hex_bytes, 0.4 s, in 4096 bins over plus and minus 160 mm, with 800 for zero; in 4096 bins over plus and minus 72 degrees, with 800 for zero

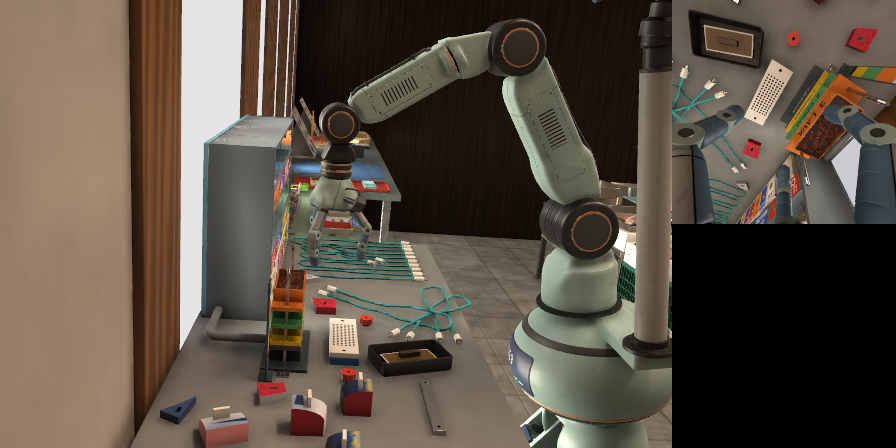R 13 366 1212, 0 100 -1, -100 0 -1, 99, tips 0 -58 146, 50 29 147, -50 29 146. Base. Camera 577, 2 25 97, 100 -7 0

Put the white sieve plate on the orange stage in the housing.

6F6702BB28008008004B4800800800800800800800800800800800800
